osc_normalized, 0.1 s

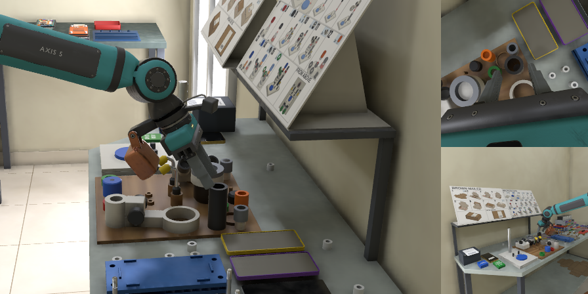R 643 -160 118, 44 -29 -85, -56 -83 0, 49. Camera 51 -1216 637, 47 81 -35, 87 -49 4

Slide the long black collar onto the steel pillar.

[0.025, -0.015, -0.045, 0.000, 0.000, 0.000, 0.10]
